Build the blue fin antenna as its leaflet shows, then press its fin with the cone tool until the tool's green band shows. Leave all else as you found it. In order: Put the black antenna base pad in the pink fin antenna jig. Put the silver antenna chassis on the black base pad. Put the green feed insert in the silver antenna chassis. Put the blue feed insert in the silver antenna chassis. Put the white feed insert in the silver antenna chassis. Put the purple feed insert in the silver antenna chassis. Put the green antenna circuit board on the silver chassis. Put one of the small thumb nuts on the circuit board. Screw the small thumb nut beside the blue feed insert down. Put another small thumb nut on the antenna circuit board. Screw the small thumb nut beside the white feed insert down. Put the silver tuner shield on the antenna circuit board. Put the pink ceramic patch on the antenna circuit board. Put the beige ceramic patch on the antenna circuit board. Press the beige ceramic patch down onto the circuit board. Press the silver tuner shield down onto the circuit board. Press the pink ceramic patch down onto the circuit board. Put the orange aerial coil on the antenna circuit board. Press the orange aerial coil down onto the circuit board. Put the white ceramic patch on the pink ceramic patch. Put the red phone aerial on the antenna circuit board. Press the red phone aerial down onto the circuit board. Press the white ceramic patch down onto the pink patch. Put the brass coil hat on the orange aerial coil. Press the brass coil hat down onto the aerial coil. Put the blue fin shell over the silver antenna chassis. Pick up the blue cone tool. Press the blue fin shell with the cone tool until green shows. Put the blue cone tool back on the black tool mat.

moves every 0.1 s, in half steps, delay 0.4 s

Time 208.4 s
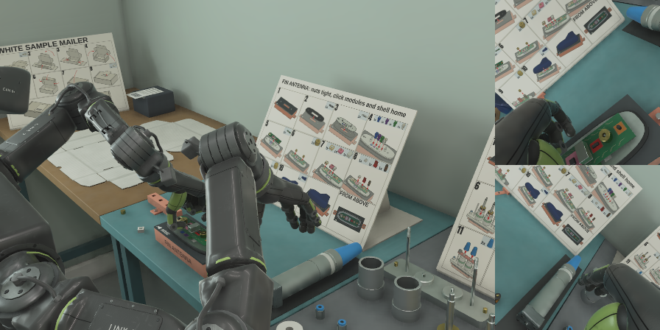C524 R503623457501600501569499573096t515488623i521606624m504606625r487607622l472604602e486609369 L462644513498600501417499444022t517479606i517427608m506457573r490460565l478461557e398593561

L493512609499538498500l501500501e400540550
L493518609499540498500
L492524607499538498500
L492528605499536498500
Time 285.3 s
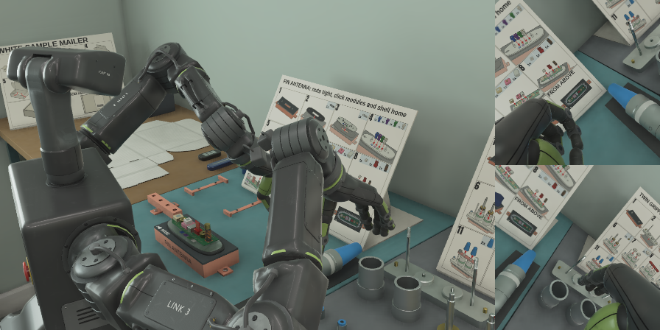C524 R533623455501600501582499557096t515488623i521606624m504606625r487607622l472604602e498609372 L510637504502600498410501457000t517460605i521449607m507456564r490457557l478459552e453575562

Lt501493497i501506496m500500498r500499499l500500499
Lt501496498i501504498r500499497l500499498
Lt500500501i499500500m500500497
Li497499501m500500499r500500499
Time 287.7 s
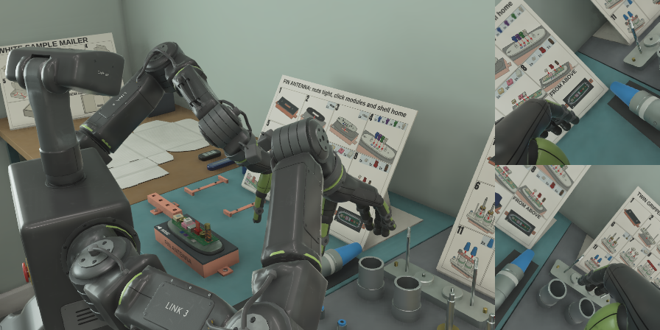C524 R532623454501600501582499557096t515488623i521606624m504606625r487607622l472604602e498609372 L506637510502600499407501463087t515505625i521403626m504403626r488403622l473404607e448577570

L450496601501544502500t500491500i499505500m500502500e379562585
L450496601501548502500t500485500i500507500m500503500e379568568
L449494604503550500500t500504499i500499499m500499500e382570552
L450494605503550500500m500499500e391566534
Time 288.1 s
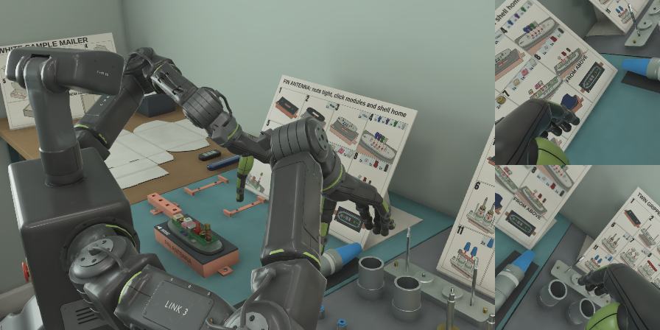C524 R532623454501600501582499557096t515488623i521606624m504606625r487607622l472604602e498609372 L496636531501600498401501490078t515498626i521405627m504405626r488404622l473404607e426585592

L450496605501550502500i500495499m500498500e405556519
L452496604501548502500e421546510
L452496604503548500500e439540505
L455496605503548500500e458526501
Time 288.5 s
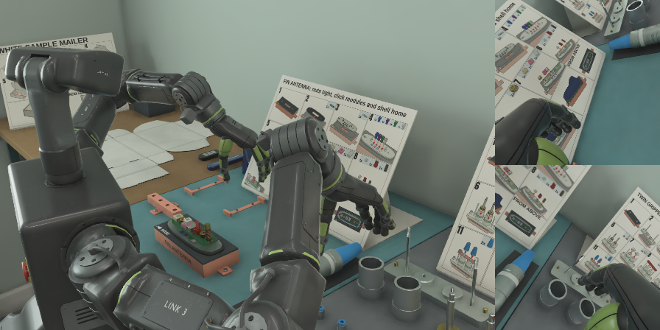C524 R532623454501600501582499557096t515488623i521606624m504606625r487607622l472604602e498609372 L485635553501600499403501525076t515497625i521406626m504405626r488404622l473404607e401600604

L459496607503546500500
L474494608503540500500
L493496609503536500500
L517498601501530502500
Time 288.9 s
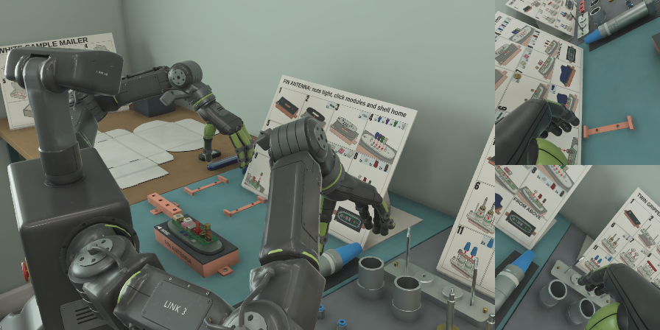C524 R532623455501600501582499557096t515488623i521606624m504606625r487607622l472604602e498609372 L475635576500600499418501557082t515502625i521405625m504405626r488404622l473404607e387608605

L539498591501520502500
L563498580503510500500e591476496
L581498574e612472488
L584498560
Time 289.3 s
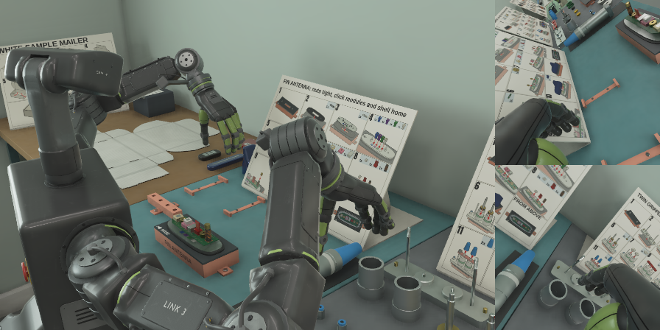C524 R532623455501600501582499557096t515488623i521606624m504606625r487607622l472604602e498609372 L472634599501600499436502577082t515502625i521405625m504405626r488404622l473404607e391609605

L571500543
L562500534
L553498526
L543498511
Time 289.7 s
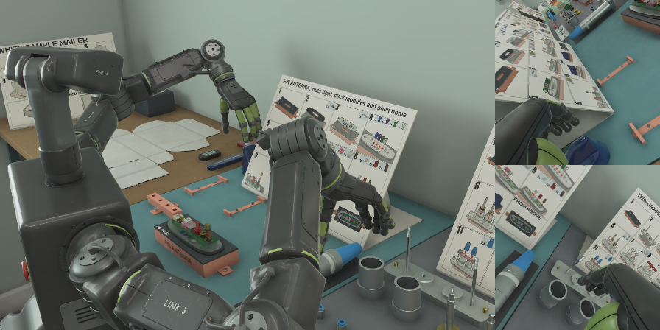C524 R532623455501600501582499557096t515488623i521606624m504606625r487607622l472604602e498609372 L487634615501600498439502580082t515502625i521405625m504405626r488404622l473404607e413605603

L534496502
L526504496
L522520486
L515534484
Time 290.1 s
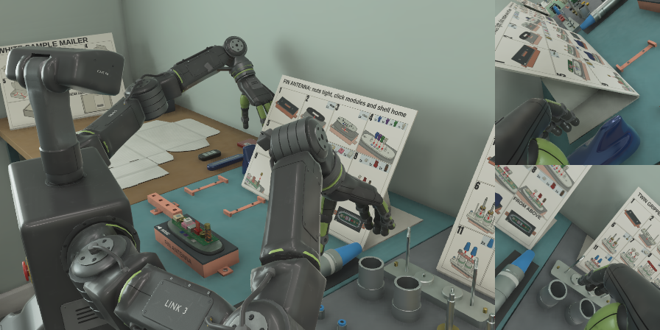C524 R532623455501600501582499557096t515488623i521606624m504606625r487607622l472604602e498609372 L498634621501600499439502579082t515502625i521405625m504405626r488404622l473404607e433603595

L507542490
L501538494
L500520497
L499504498
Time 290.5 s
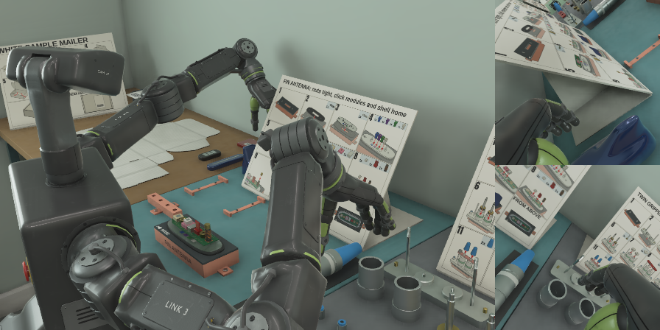C524 R532623454501600501582499557096t515488623i521606624m504606625r487607622l472604602e498609372 L504638619501600500439500580082t515502625i521405625m504405626r488404622l473404607e438605593

hold
hold
hold
hold
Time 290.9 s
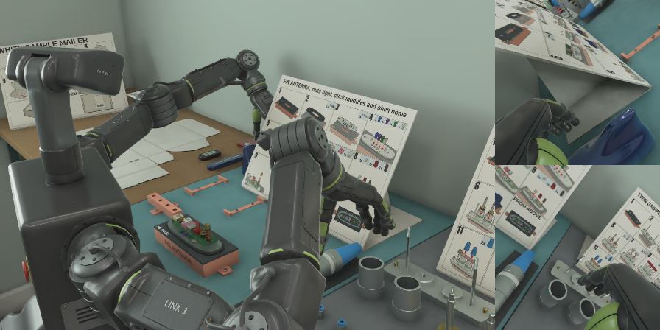C524 R532623455501600501582499557096t515488623i521606624m504606625r487607622l472604602e498609372 L504644619501600500439500580082t515502625i521405625m504405626r488404622l473404607e436608595

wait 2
L501520494500502500500
L502544493500504500500
L499554496
L499548498
L497536500500500500500
L497522500
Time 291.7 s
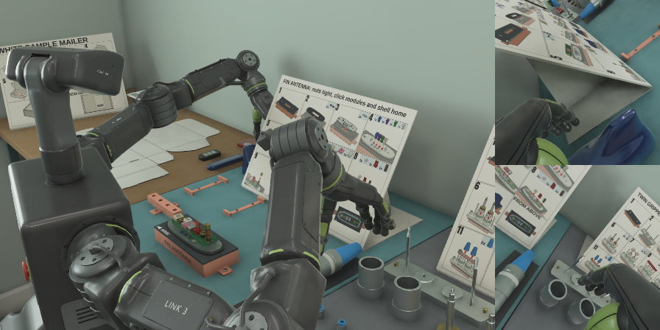C524 R532623454501600501582499557096t515488623i521606624m504606625r487607622l472604602e498609372 L504647618501600500440500580082t515502625i521405625m504405626r488404622l473404607e435610596

hold
L499500498
hold
hold
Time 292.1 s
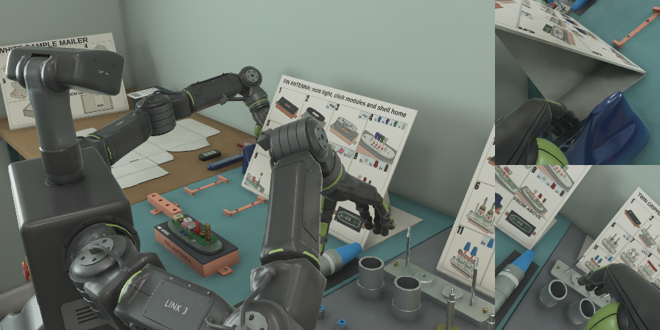C524 R532623455501600501582499557096t515488623i521606624m504606625r487607622l472604602e498609372 L504657618500600500441500581082t515502625i521405625m504405626r488404622l473404607e434614597

Lt500496500i500505500m500505500r500504500l500504502
hold
Li500505500r500504500l500504502
Lt500497500i500505500m500505500r500504500l500503501
Lt500497500i500505500m500505500r500504500l500504501
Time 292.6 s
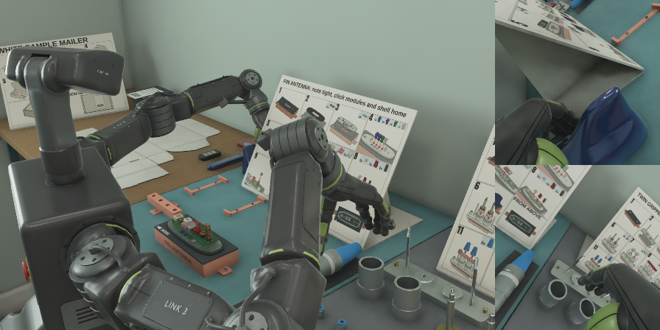C524 R532623455501600501582499557096t515488623i521606624m504606625r487607622l472604602e498609372 L504657618500600500441500581081t515501625i521405625m504406626r488404622l472404607e433615597

Lt500497500i500505500m500505500r500504500l500505501
Lt500497500i500505500m500505500r500504500l500503500
Lt500497500i500505500m500505500r500504500l499500499
Lt500497500i500505500m500505500r500505500l499497498
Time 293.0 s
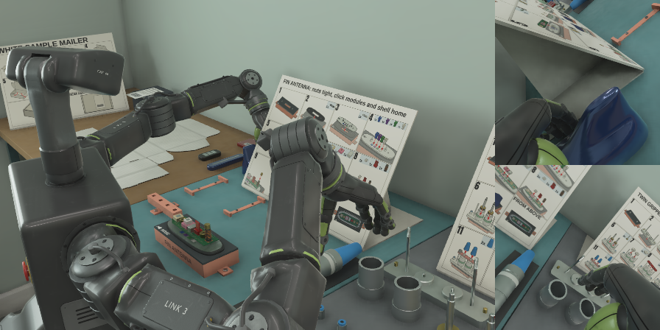C524 R532623455501600501582499557096t515488623i521606624m504606625r487607622l472604602e498609372 L504657618500600500441500581069t515496625i521413625m504413626r488410622l473412609e433615597

Lt500497500i500505500m500505500r500505500l499496498
Lt500496500i500505500m500505500r500505500l499496498
Li500505500m500505500r500505500l499492498
Lt499500500i500501500m500501500r500507500
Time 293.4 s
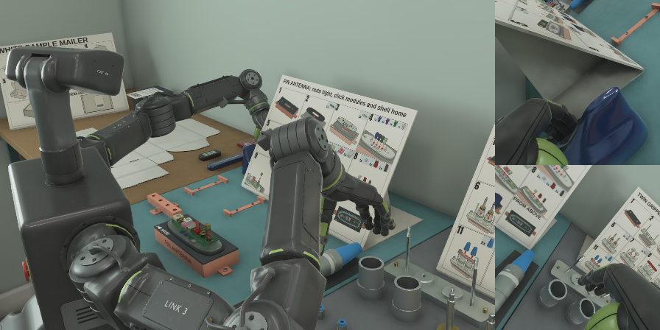C524 R532623455501600501582499557096t515488623i521606624m504606625r487607622l472604602e498609372 L504657618500600500441500581060t515493625i521419625m504418626r488415622l473418611e434615597

Lt500492499i500503499m500502499r500507500
Lt501483499i500507499m500503499
Lt501478498i500510499m500505499r500503499
Lm500505499r500503499l500501500
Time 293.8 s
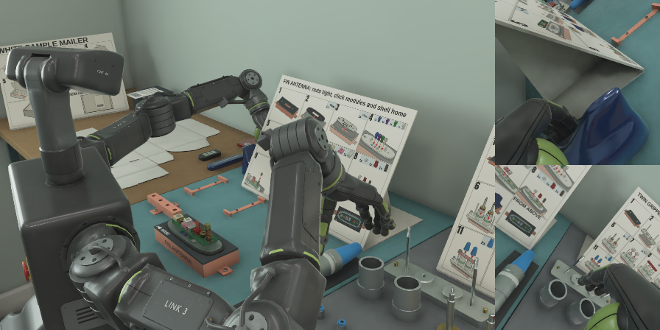C524 R532623455501600501582499557096t515488623i521606624m504606625r487607622l472604602e498609372 L504657618500600500441500581056t515493625i521422626m504422626r488421622l473412610e434615597

L497490500t500478497i500512498m500507498
L497482500
L499474498l500501500
L499472498m500507499l500502501
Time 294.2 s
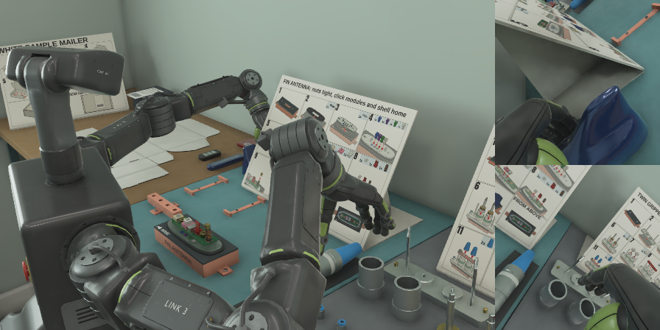C524 R532623455501600501582499557096t515488623i521606624m504606625r487607622l472604602e498609372 L504657618500600500441500581053t516490625i521422625m504422625r488424622l472410609e434615597

L499480498
hold
Ll500499500
hold
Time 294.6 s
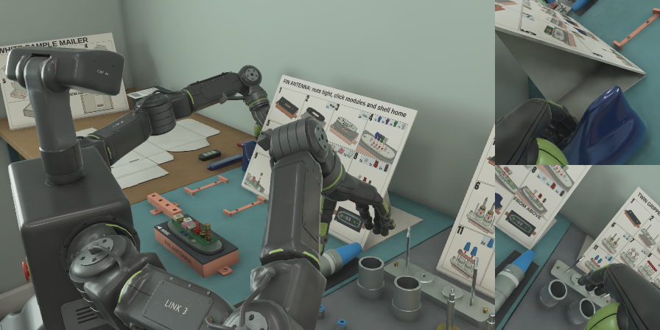C524 R532623455501600501582499557096t515488623i521606624m504606625r487607622l472604602e498609372 L504653618500600500441500581053t516490624i521422625m504423625r488424621l472412609e434613596

L496496498
L480488497
L459476495
L435468488
L416466477e393492536
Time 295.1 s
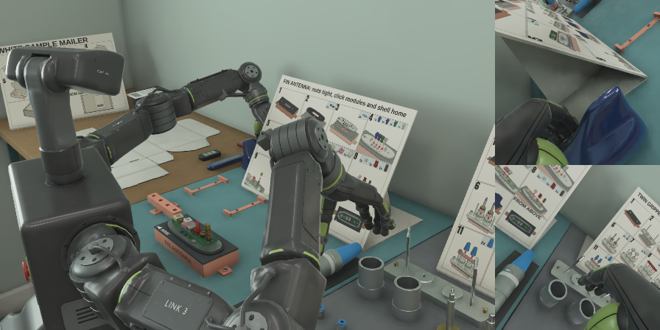C524 R532623455501600501582499557096t515488623i521606624m504606625r487607622l472604602e498609372 L504652618500600500441500581053t516490624i521422625m504423625r488424621l472412610e434612596

L406474462e384496530
L406482449e380504518
L416488442498498501500
L430492437498496501500t499479497l500498499
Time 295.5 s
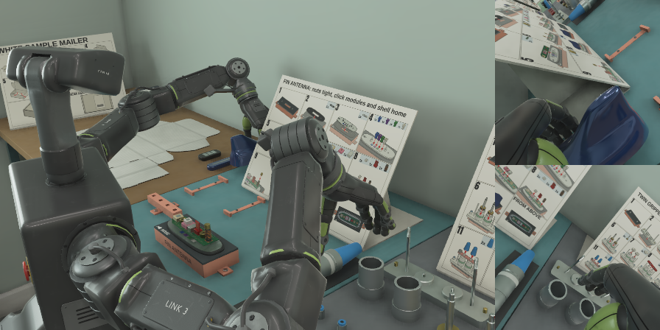C524 R532623455501600501582499557096t515488623i521606624m504606625r487607622l472604602e498609372 L492647615500600500441500581053t516490624i521422625m504423625r488424621l472412610e416611603

L448488429498486501500
L461484419498472501500
L479480406498462501500
L494476400499456498500
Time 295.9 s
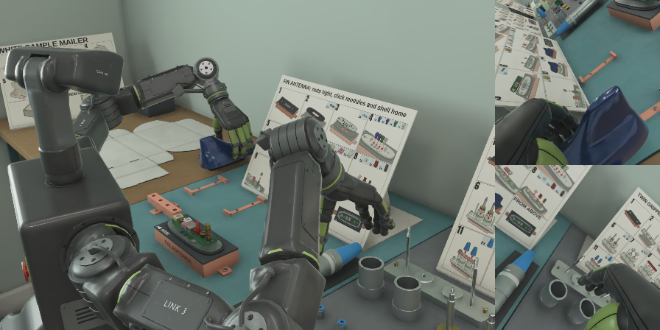C524 R532623455501600501582499557096t515488623i521606624m504606625r487607622l472604602e498609372 L474644603500600500440500580053t516490624i521422625m504423625r488424621l472412610e393613606

L511472396499450498500
L519470397497444500500
L526470397498442501500e537466503
L527470398498440501500
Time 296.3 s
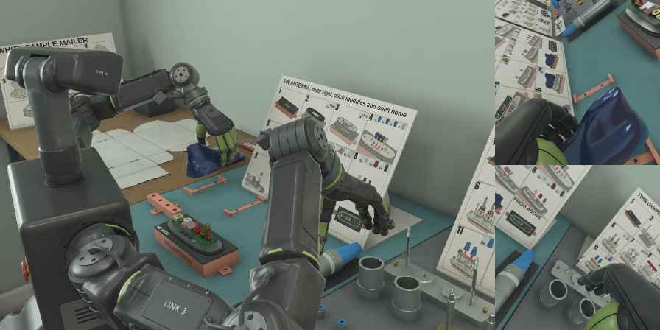C524 R532623455501600501582499557096t515488623i521606624m504606625r487607622l472604602e498609372 L469641584500600501421500561053t515490624i521422625m504423625r488424621l473414610e382614605

L530470399499438498500
L530472399497438500500
L529470397497440500500
L529470400499442498500
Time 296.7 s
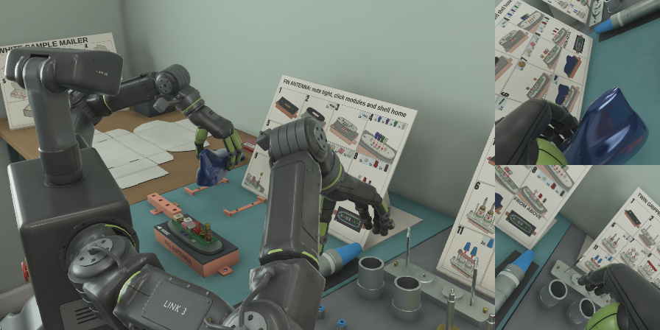C524 R532623455501600501582499557096t515488623i521606624m504606625r487607622l472604602e498609372 L474635562500600501403500524053t515490624i521422625m504423625r488424621l473414610e389607605

L529470400499446498500e623402425
L530472402497448500500e615406406
L526474407498456501500e597420399
L523478419500464500500
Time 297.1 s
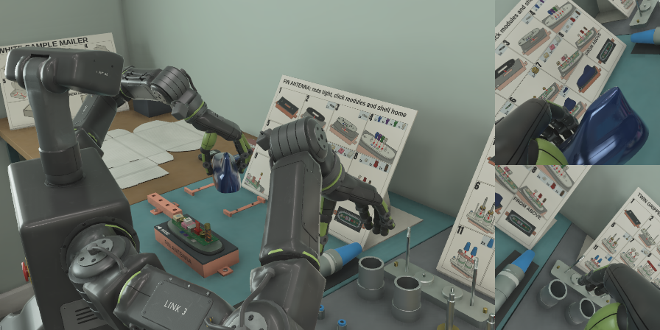C524 R532623455501600501582499557096t515488623i521606624m504606625r487607622l472604602e498609372 L481628541500600500402500480053t515490624i521422625m504423625r488424621l473414610e414591599

L517482438499474498500
L511486460499484498500
L503492480
L501496494
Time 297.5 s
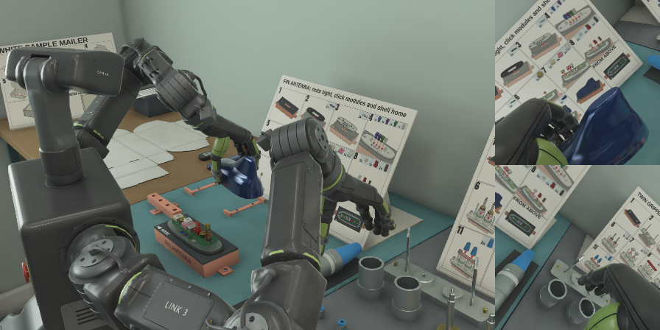C524 R532623454501600501582499557096t515488623i521606624m504606625r487607622l472604602e498609372 L487623521500600500414500449053t515490624i521422625m504423625r488424621l473413610e435573578

hold
hold
hold
hold
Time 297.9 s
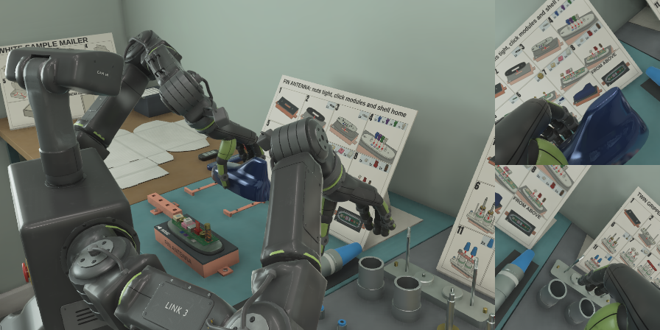C524 R532623454501600501582499557096t515488623i521606624m504606625r487607622l472604602e498609372 L489621515501600500418501443053t515490624i521422625m504423625r488424621l473413610e439570572

hold
L498500504
hold
L497498502498498501500
hold
L498498501500500500500
B496500503
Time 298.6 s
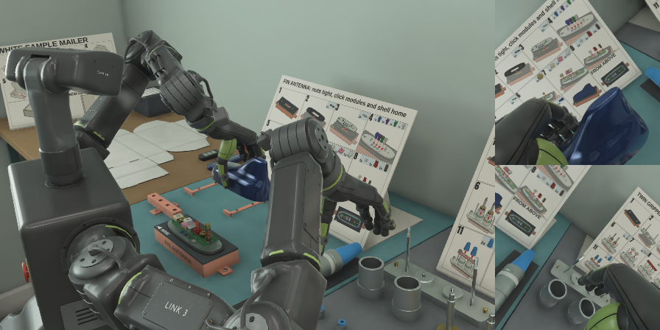C524 R532623454501600501582499557096t515488623i521606624m504606625r487607622l472604602e498609372 L489622515501600500418501443053t515490624i521422625m504423625r488424621l473413610e439570572

B485498512
B470496523
B457494534
B448493541
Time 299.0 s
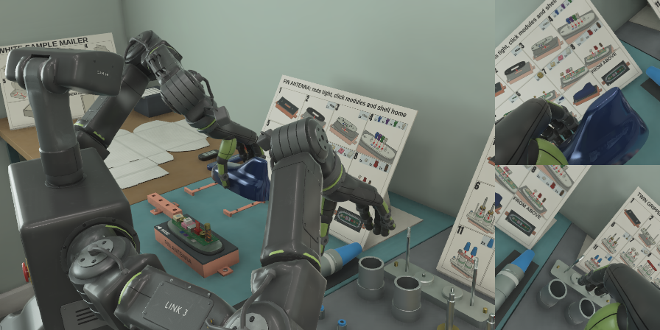C524 R532623454501600501582499557096t515488623i521606624m504606625r487607622l472604602e498609372 L489622515500600500418500442053t515490624i521422625m504423625r488424621l473413610e439570572

B444493544
B446493541
B454494536
B466496527
